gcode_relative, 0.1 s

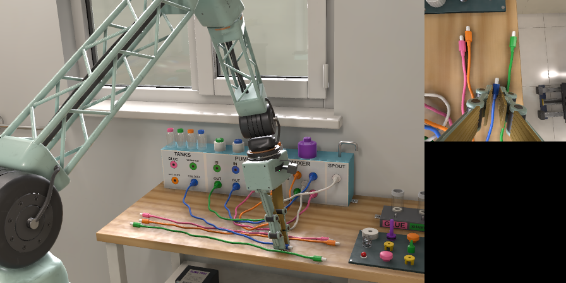R 808 -208 27, -3 -17 -98, -98 18 0, 13. Camera -576 -621 761, 88 38 -29, 38 -92 -6

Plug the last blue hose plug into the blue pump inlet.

G91 G1 X0.9 Y1.3 Z14.0 A0.0 B0.0 C0.8 S0.3
